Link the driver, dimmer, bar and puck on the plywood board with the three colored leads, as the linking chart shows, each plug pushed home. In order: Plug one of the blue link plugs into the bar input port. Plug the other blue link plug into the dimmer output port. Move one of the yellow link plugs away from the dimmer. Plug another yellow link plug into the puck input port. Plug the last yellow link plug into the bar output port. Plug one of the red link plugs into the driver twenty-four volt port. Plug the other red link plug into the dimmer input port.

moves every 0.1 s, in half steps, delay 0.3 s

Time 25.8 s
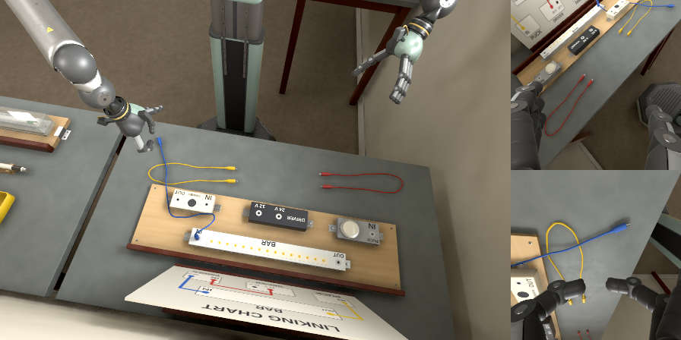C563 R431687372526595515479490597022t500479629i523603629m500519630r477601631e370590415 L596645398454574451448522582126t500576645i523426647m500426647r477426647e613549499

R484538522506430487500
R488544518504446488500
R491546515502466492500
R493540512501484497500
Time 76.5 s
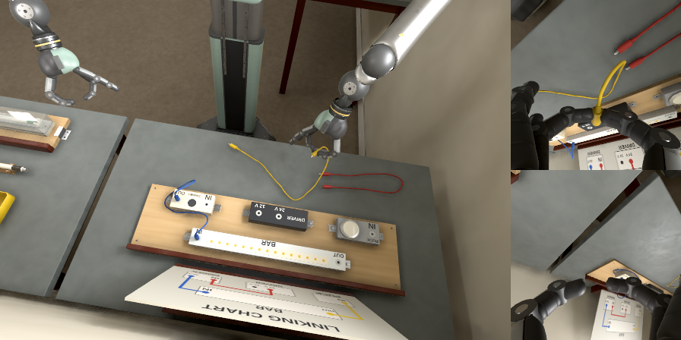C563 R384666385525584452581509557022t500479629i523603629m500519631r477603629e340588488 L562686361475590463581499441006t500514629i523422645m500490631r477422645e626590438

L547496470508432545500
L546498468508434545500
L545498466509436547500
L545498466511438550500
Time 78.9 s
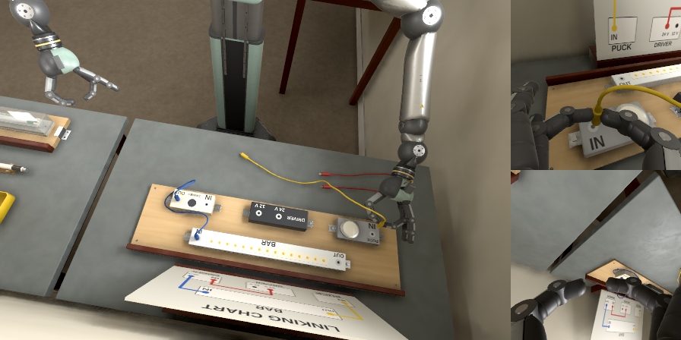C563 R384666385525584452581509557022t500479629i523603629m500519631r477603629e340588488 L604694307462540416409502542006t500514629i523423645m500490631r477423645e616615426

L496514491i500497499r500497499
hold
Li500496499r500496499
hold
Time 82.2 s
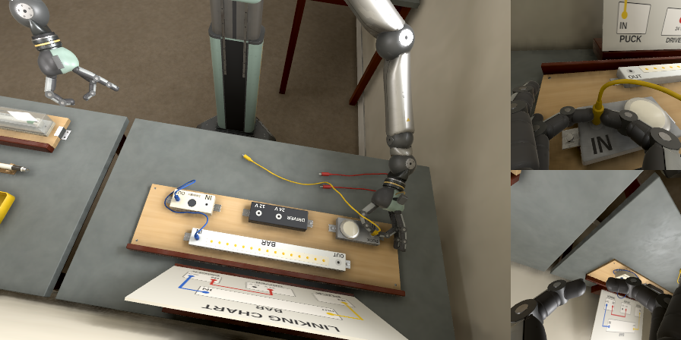C563 R384666385525584452581509557022t500479629i523603629m500519631r477603629e340588488 L603704304463537415408500540006t500514628i523422645m500490631r477422645e608630424

L500488504495502503500e498510508
L499482503495500503500e499506506
L501480502e500502504
L499486503497500499500t500480485i500501500m500531472r500501501
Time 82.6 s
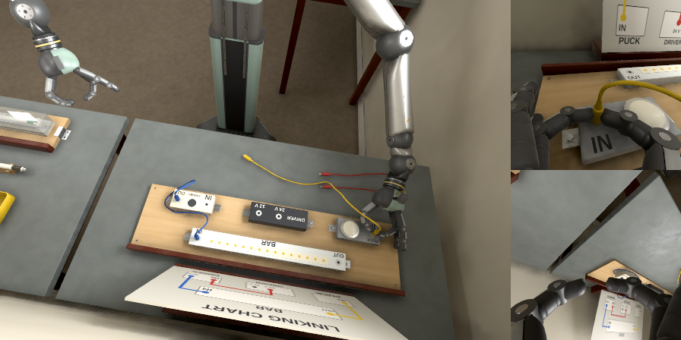C563 R385666385525584452581509557022t500479629i523603629m500519631r477603629e340588488 L604704304461533414409499540006t500514629i523422645m500491631r477422645e608631426

Lt500483488i500503501m500527478r500503502
Lt500486491i500506502m500523483r500506503
Lt500490494i500504502m500518488r500505502
Li500501500r500501500
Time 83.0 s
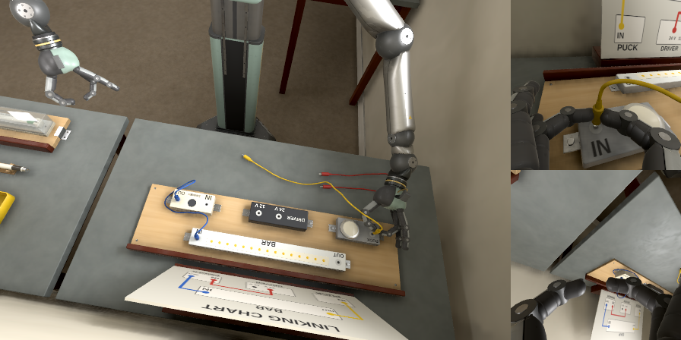C563 R384666385525584452581509557022t500479629i523603629m500519631r477603629e340588488 L604701305462531413409500540005t500514629i523424646m500491631r477423646e608632427

L500494504i500497499m500517488r500498499
L497482507r500496498
L495468510
L487456520501502497500e535470532
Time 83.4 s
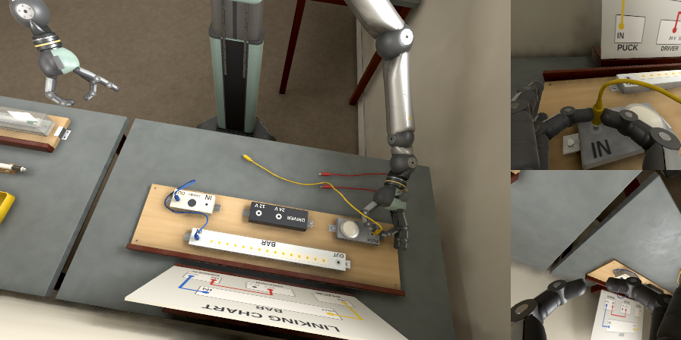C563 R384666385525584452581509557022t500479629i523603629m500519631r477603629e340588488 L604701305462532413409500540006t500514629i523425646m500491631r477426647e608631427

L477452534502504489500i500498499r500498499
L465454549507512474500
L454458561512520459500
L446466571514526448500t500488493m500519487
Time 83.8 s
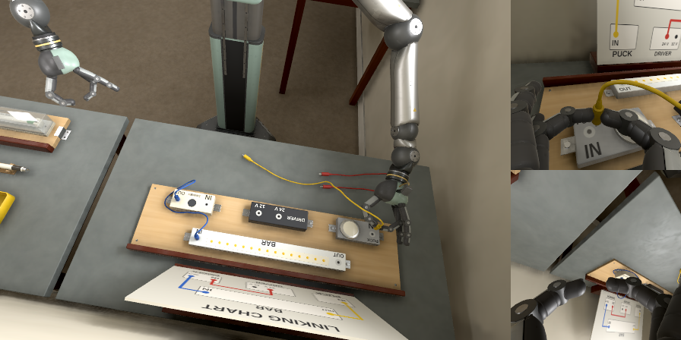C563 R385666385525584452581509557022t500479629i523603629m500519631r477603629e340588488 L600692310462535415410505542006t500514629i523423646m500491631r477423645e616624434

L440472577516530444500t500486491m500522484
L440482577518532443500t500484489m500525480
L438490578519534440500t500482487m500527477
L439498575520534439500t500480486m500530474
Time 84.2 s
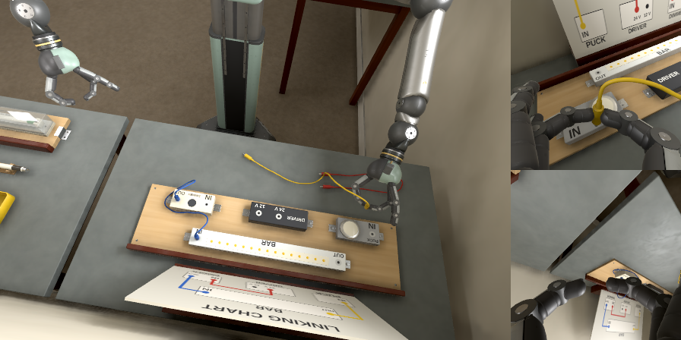C563 R384666385525584452581509557022t500479629i523603629m500519631r477603629e340588488 L588686325465559427427532561006t500514629i523422645m500491631r477423645e625603440

L441502574521536441500t500479484m500532471
L443508570523536443500m500532470
L443516567526536440500
L444524565528536439500
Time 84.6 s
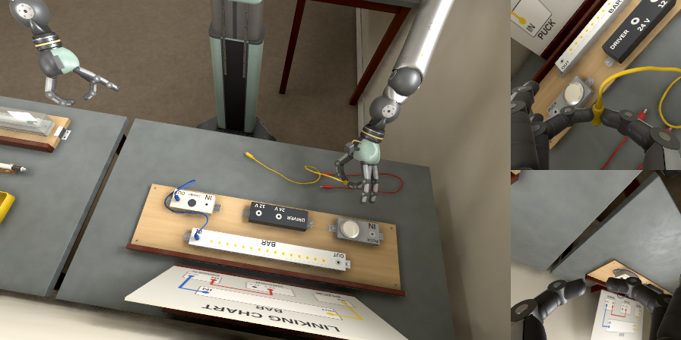C563 R384666385525584452581509557022t500479629i523603629m500519631r477603629e340588488 L577686340478579443459546579005t500514629i523422645m500491631r477423645e627596441

L449528557527534442500e441582409
L461524539522526457500e443556415
L475516521515516471500e454532432
L483516518513510480500t500480485m500531473e461518444
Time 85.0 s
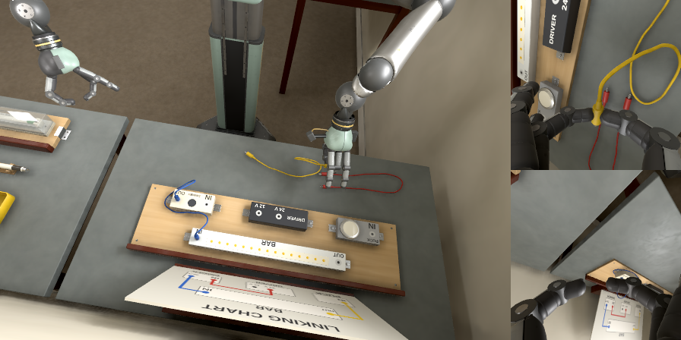C563 R384666385525584452581509557022t500479629i523603629m500519631r477603629e340588488 L567691355504592462503538593005t500514629i523422645m500491631r477423645e619610428

L481516519512510482500t500483488i500502501m500527478r500501501e462500441
L483516518511510481500t500486490i500504501m500523483r500503502e461472432
L485518517511510481500t500490493m500518488e458456427
L482536521515514476500t500489493i500501500m500519487r500501500e436460415
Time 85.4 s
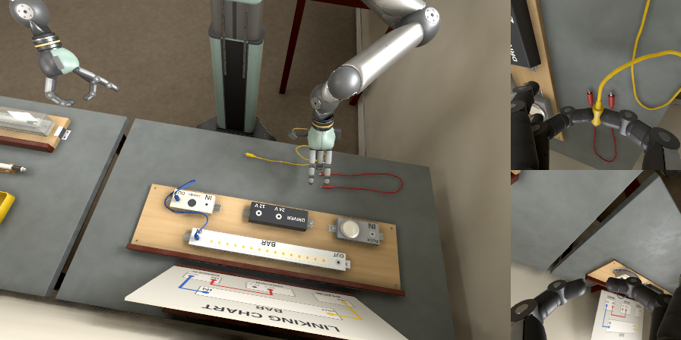C563 R384666385525584452581509557022t500479629i523603629m500519631r477603629e340588488 L562695360519594471520525595005t500514629i523423645m500491631r477423645e611613416

L480556527521518470500t500490493i500498500m500517488e412476407
L487558520516512478500t500488492i500497499m500520486r500498499e422490431
L494552513508506490500t500485490m500523482e453498464
L499532510m500524482e479500485
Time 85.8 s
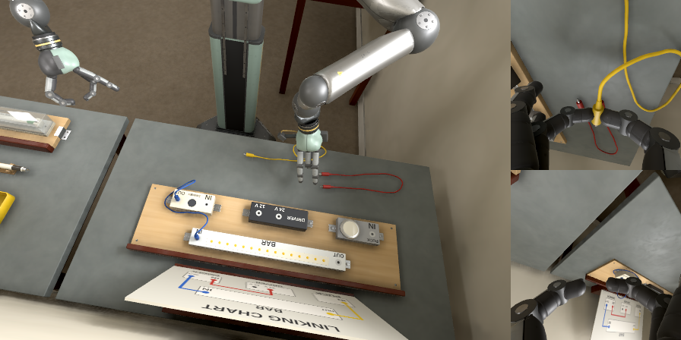C563 R384666385525584452581509557022t500479629i523603629m500519631r477603629e340588488 L558703364532592478533511594006t500514629i523425646m500491631r477425646e597605398

L503512508500500500500t500487492m500521485
Lt500490493m500517488r500501500
hold
Lr500499500
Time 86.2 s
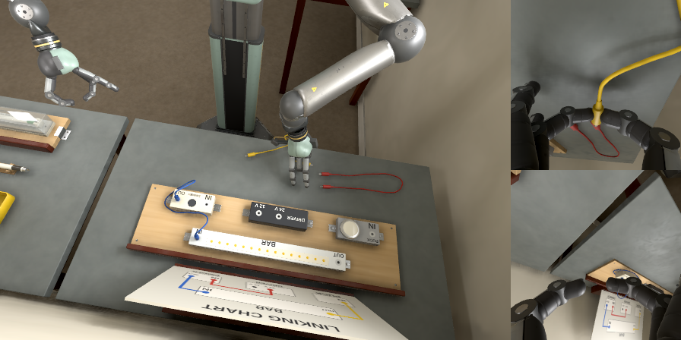C563 R384666385525584452581509557022t500479629i523603629m500519631r477603629e340588488 L557710365536591480536506593006t500514629i523423645m500491631r477423645e591605393

hold
hold
L496498493501508502500e497490495
L492500484501518502500e493478490
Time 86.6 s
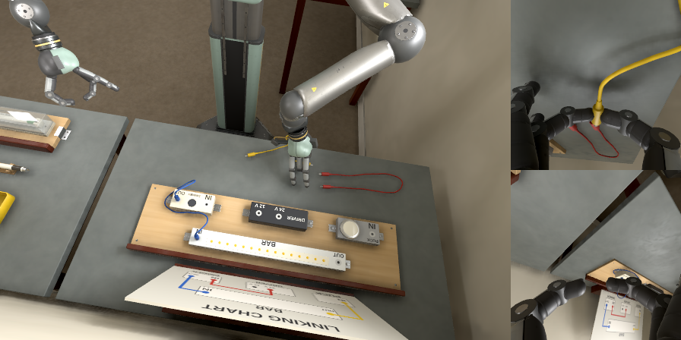C563 R384666385525584452581509557022t500479629i523603629m500519631r477603629e340588488 L557711365536591480535506593006t500514629i523423645m500491631r477422645e591605393

L493500481500526500500
L492502484499530503500
L493502485499532503500
L495502484498534501500t500488492i500499500m500519487
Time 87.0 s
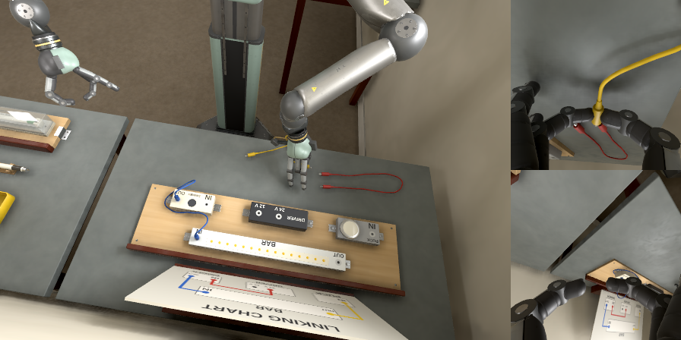C563 R384666385525584452581509557022t500479629i523603629m500519631r477603629e340588488 L555711362532592476549506587006t500514629i523423645m500491631r477422645e590602392

L493502485497534499500t500490493m500517488
L494504487499532498500
L493508485499526498500m500517489
L494512487498518501500
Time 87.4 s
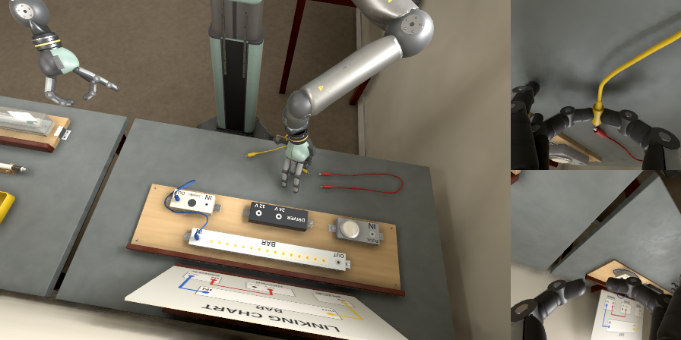C563 R384666385525584452581509557022t500479629i523603629m500519631r477603629e340588488 L554712358525592469567506574006t500514629i523422645m500491631r477422645e594601394

L497514495498510501500t500488492m500519487
L501516502t500486491m500522484
L502516503t500484489m500525481
L502516503t500482487m500527477
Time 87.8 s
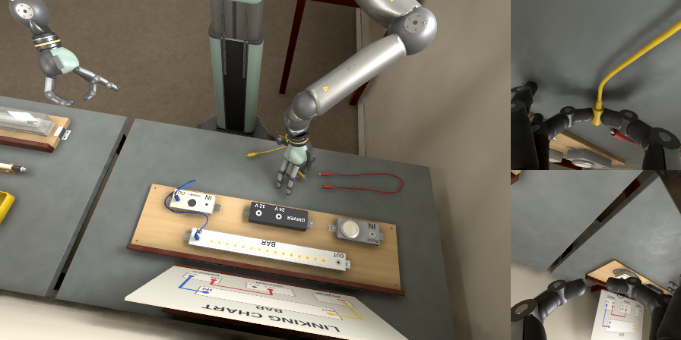C563 R384666385525584452581509557022t500479629i523603629m500519631r477603629e340588488 L552713355520591464577508563006t500514629i523419644m500491631r477422645e596601396

Lt500480485m500530474
L499512503t500479484m500532471
L499510503506500494500
hold
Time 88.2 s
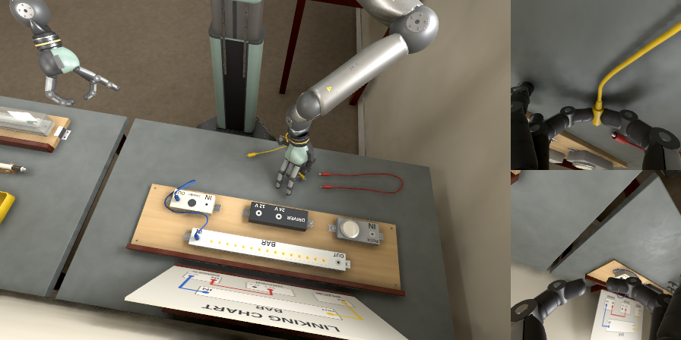C563 R384666385525584452581509557022t500479629i523603629m500519631r477603629e340588488 L553714355518591463577510563005t500514629i523417643m500491631r477422645e597602397

L502510503t500479483
Lt500483488i500504502m500526479
Lt500494496i500501501m500511494
Lt500501500i500501500m500501500
Li500501500m500499500
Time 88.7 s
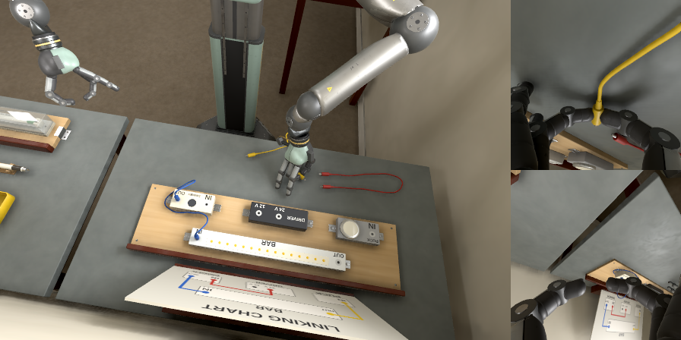C563 R384666385525584452581509557022t500479629i523603629m500519631r477603629e340588488 L552714355518591463577510563005t500514629i523416642m500491631r477422645e598602397

Lt500501500i500502501
L500506504t500501500m500499500
Lt500503500i500502502m500498500
Lt500506500i500498499m500493499r500492496
Lt500504500i500492495r500486492
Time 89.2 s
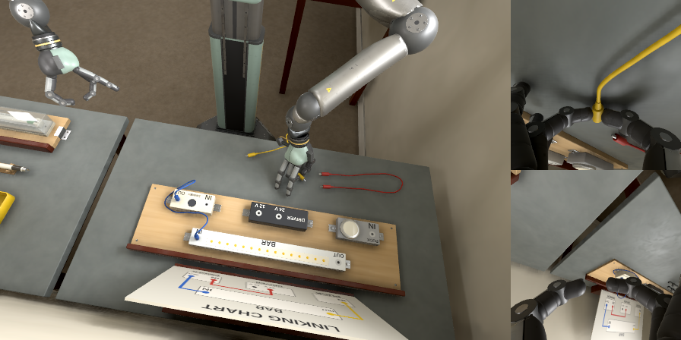C563 R384666385525584452581509557022t500479629i523603629m500519631r477603629e340588488 L552715355519591464577509563008t500515629i523414640m500489632r477422645e597602397

Lt500502500i500488492r500486492
Li500490492r500487491
L501500502t500499500i500491493r500488491
Li500496496r500491493
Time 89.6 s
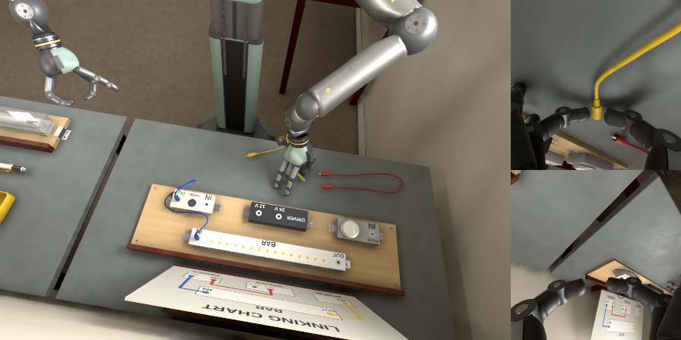C563 R384666385525584452581509557022t500479629i523603629m500519631r477603629e340588488 L552715356520591465577508563019t500520629i523405635m500483631r477411639e596602396

Lr500494495
hold
hold
Lr500499499
